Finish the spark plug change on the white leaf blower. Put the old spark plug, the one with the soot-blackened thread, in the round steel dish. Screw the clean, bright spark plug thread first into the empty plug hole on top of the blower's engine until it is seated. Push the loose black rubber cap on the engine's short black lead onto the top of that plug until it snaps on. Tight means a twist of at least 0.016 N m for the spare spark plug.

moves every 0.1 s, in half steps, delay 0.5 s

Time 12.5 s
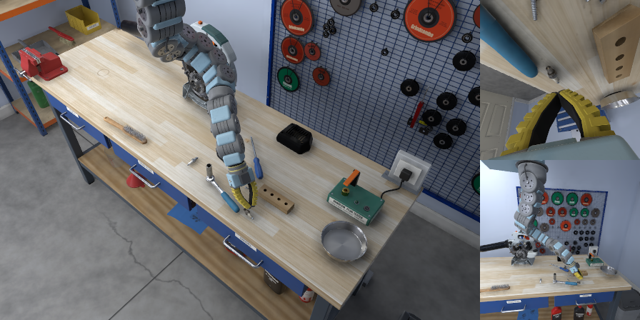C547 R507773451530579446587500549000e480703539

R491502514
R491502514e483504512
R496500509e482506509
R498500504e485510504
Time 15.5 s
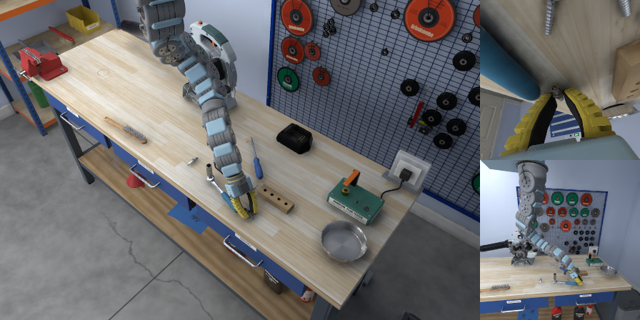C547 R507784450535579449583500556014e472716536

R501456498
R500464500
R501476503
R498484499
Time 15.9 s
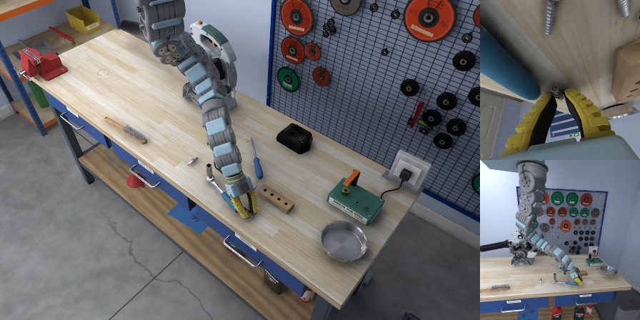C547 R507782450535579449583500556013e473714536

R498490499
hold
hold
hold
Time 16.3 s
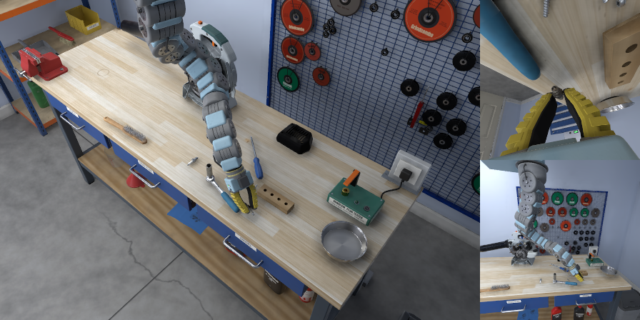C547 R507774450535579449583500556013e475709538

R535476486500488500500e508500479
R571454472500478500500e521500457
R589454462500474500500e529504443
R589470467500472500500
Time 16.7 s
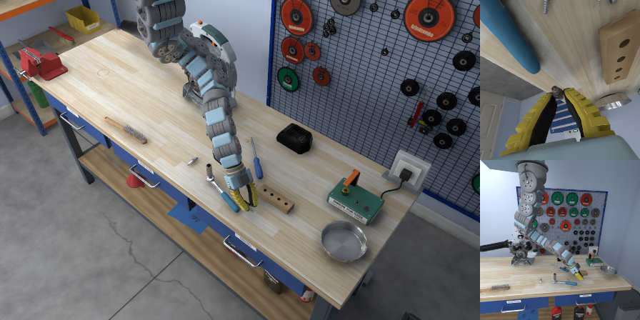C547 R507773450535579449583500556013e475708538

R592484464501468498500
R593494462501468498500
R594498460501468498500e530520414
R595502463501468498500e529518412
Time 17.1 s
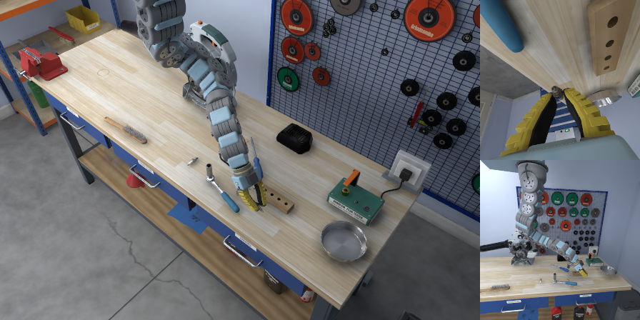C547 R520766445540579453575501566013e480708530

R591502461501468498500e532508409
R595502463501468498500e534502405
R593502462501468498500
R590502463501470498500
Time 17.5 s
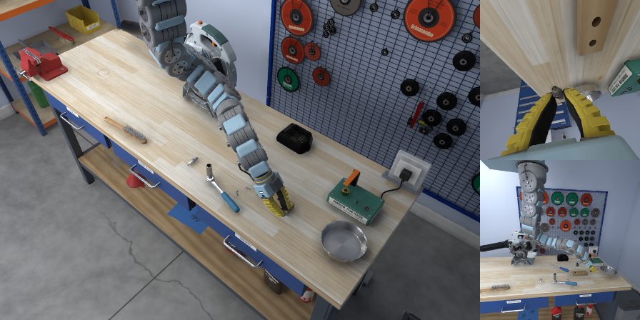C547 R541763437550579464558501582013e487711513

R581500465501474498500
R567502472501476498500
R546504482501482498500
R527502489501490498500
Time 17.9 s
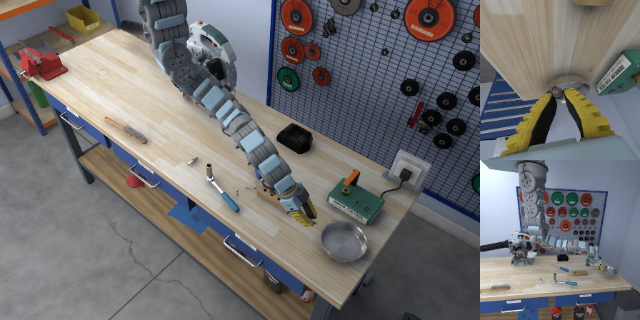C547 R562764428558578477537501593013e495712492

R512500494
R504502497500498500500
hold
hold
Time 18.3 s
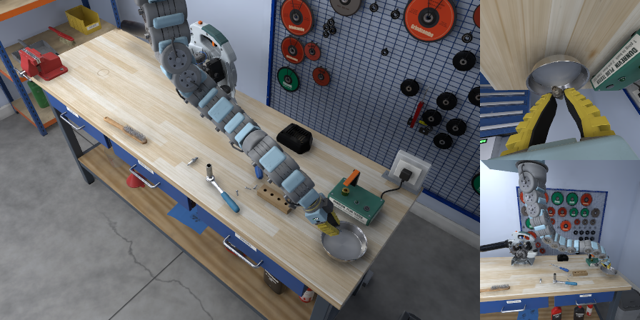C547 R577764422561578487520500598013e502708475

hold
R512526499
R523552498
R523556498
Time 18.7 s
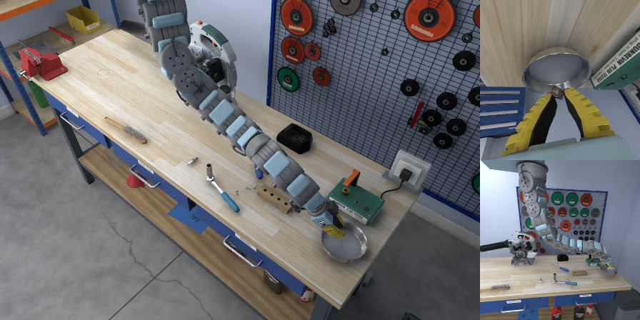C547 R579764421562578488518500598013e503707472

R516546499
R508534497
R501528503
R498514499
R498506499500500500524
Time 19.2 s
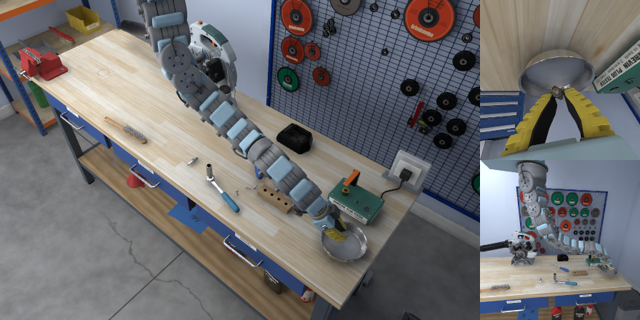C547 R582772421562578489518500598013e504708467

hold
hold
R500500500
hold
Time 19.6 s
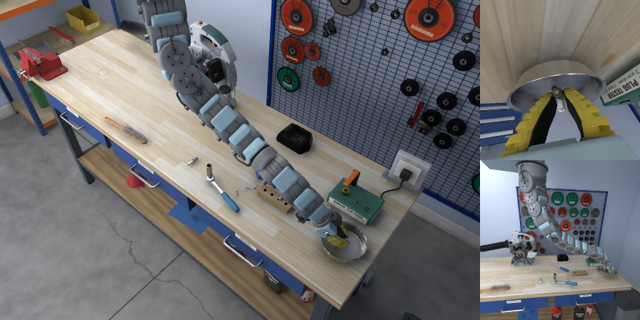C547 R584779420562578489518500598013e504709464

hold
hold
R495462502
R489422504500500500539e504480544
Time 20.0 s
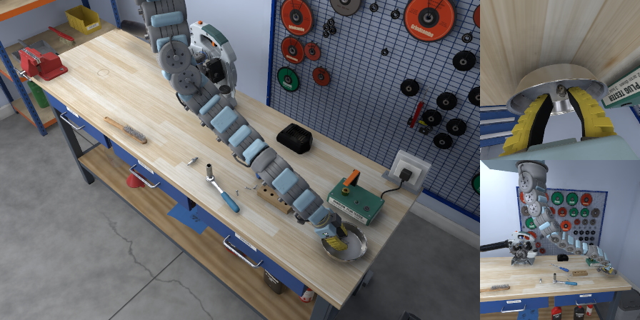C547 R584779420562578488518500598031e504709463

R480416515502494501500e509466551
R472424522501488498500e505470546
R458448547501476498500e491488547
R447468566503464499500
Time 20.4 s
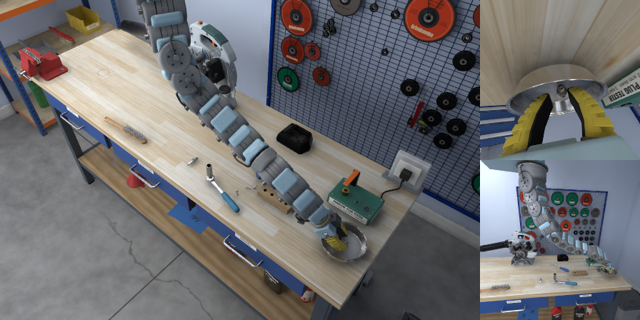C547 R584778420562578488518500598031e504709466

R440486580504456497500
R438490584504454495500
R436494589504450497500
R437492587504450497500
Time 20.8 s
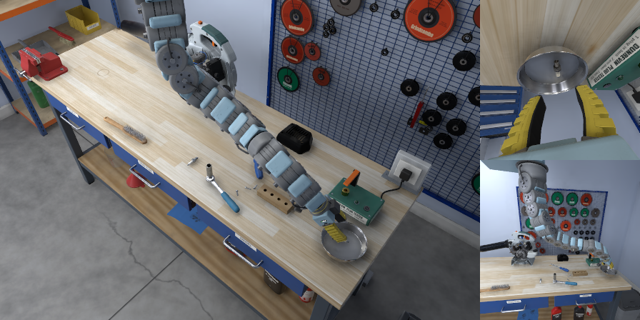C547 R578761425563577492512500599071e504703477

R437492590504450495500
R435494591504450495500
R452496564503462499500e454530494
R477502535503478499500e438544468
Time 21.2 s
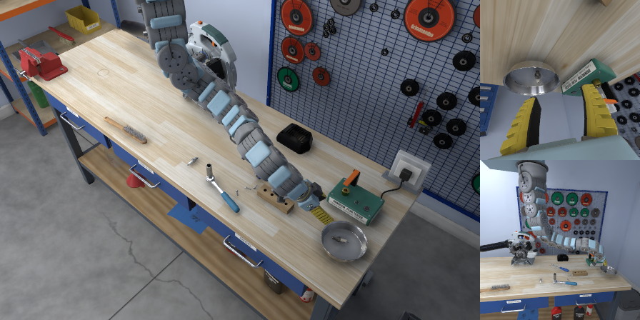C547 R564757442564576514480499598071e497706485

R484498519503486499500e433538455
R485494517504488500500e449522463
R489494515503490499500e474508481
R490496515501492498500e486504493
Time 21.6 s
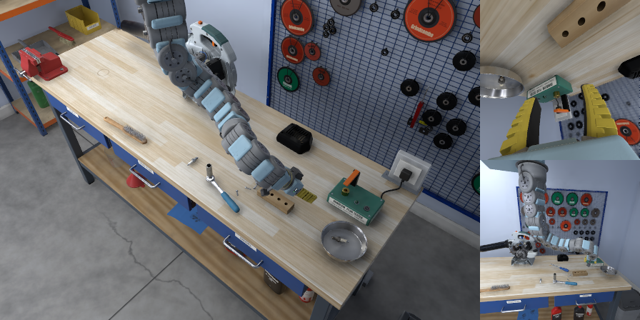C547 R551755460558573535448500586071e489710488

R490498517501492498500e488504497
R489500515503492499500e488504497
R489500515502492501500e489502495
R489498515500492500500e489502495
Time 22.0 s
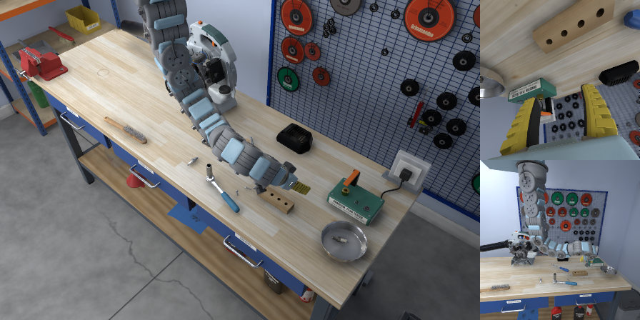C547 R547754465554573542439499579071e478716482

R489498515501490498500e487502494
R484498519501488498500e481504489
R469496538501478498500e458504480
R453494562501466498500e444502473
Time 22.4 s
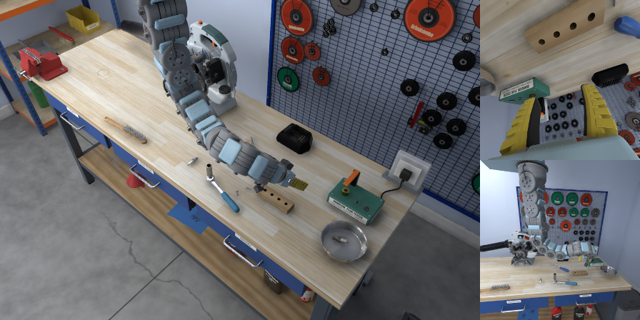C547 R545754468552572546435499576071e475716481

R461494550503472499500e459500478
R483498523e483500490
hold
hold
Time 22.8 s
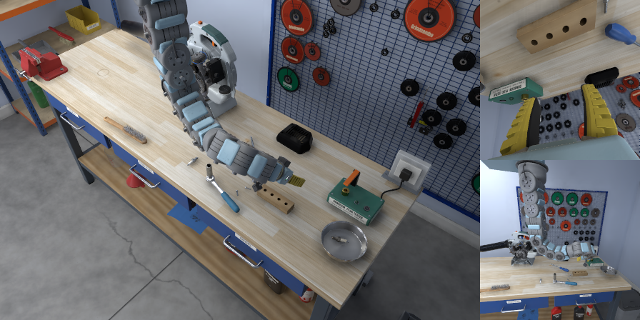C547 R542753472549572550429500570071e469717479

hold
B496500498
B488502494
B478504488
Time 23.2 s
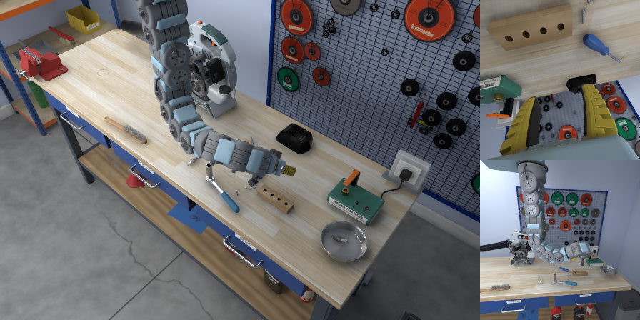C547 R535753480541571557419500558071e464717476

R499500502 B467505482
B458506477
B450506473
B444506470
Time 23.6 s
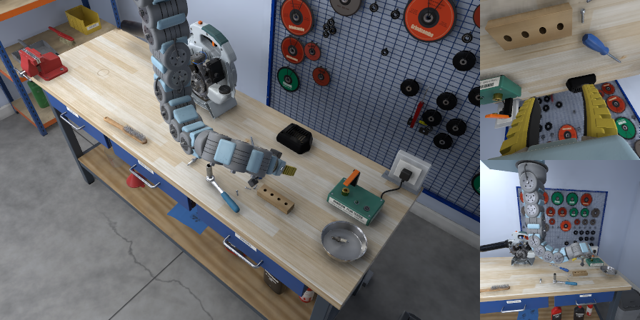C547 R534753480541571557419500559071e462717477

B439506468
B435504466
B434502465
B436501466
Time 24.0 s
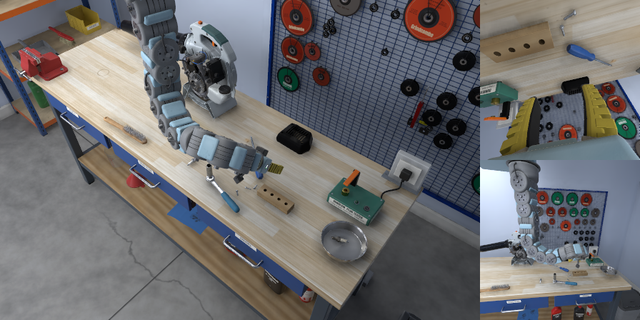C547 R516753485545571554423499564071e445717486

B439499467
B443497470
B449497473
B457497477
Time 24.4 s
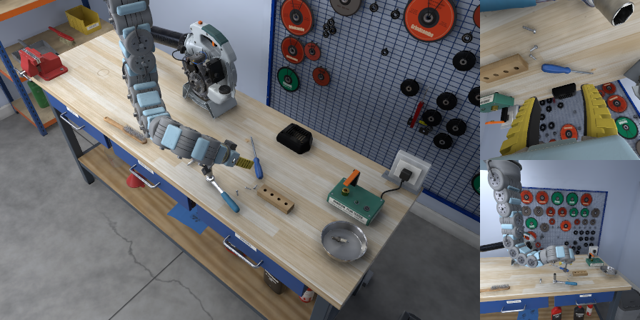C547 R492753491550571550429499571071e417717500

B466496481
B476496487
B487498493
hold
